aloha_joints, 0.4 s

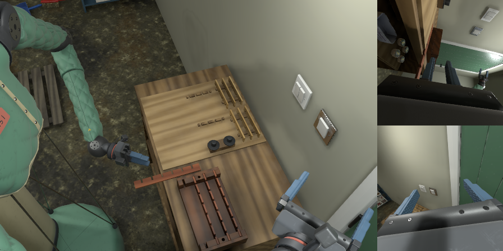R joints 44 32 -3 103 -100 66 -25, 878 -306 692, 65 75 -12, 76 -65 7, 110. L joints -2 49 -65 117 -89 -51 24, 458 138 57, 94 -33 -1, 0 -1 100, 26. Torso joints 891. Camera 612 -566 1285, 1 58 -81, 100 -2 0
[-0.043, 0.851, -1.134, 2.036, -1.556, -0.882, 0.423, 0.24, 0.777, 0.564, -0.061, 1.803, -1.739, 1.145, -0.440, 1.00, 0.891]

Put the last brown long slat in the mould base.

[0.001, 0.784, -1.157, 1.893, -1.616, -0.880, 0.525, 0.24, 0.778, 0.564, -0.061, 1.803, -1.739, 1.145, -0.439, 1.00, 0.890]
